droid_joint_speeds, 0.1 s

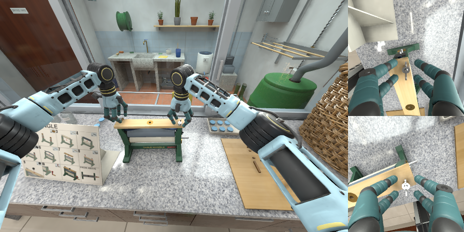R joints 83 9 -66 65 73 -107 164, 551 -37 252, 1 0 -100, -37 -93 0, 33, tips 19 -24 131, 19 24 131, -19 25 131, -19 -24 131. L joints 93 38 -83 67 89 -99 -164, 583 266 253, 0 0 -100, 98 -22 0, 33, tips 19 24 131, 19 -25 131, -19 -24 131, -19 24 131. Torso joints 843. Base. Camera 141 0 632, 76 -1 -65, -2 -100 0

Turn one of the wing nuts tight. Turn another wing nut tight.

[0.05, 0.01, -0.07, 0.00, 0.09, 0.03, -2.13, 0.71, 0.000, 0.000, 0.000, 0.000, 0.000, 0.000, 0.000, 0.000, 0.000, 0.000, 0.000, 0.000, -0.02, -0.04, 0.05, -0.05, -0.03, -0.06, 2.12, 0.71, 0.000, 0.000, 0.000, 0.000, 0.000, 0.000, 0.000, 0.000, 0.000, 0.000, 0.000, 0.000, -0.001, 0.000, 0.000, 0.00]
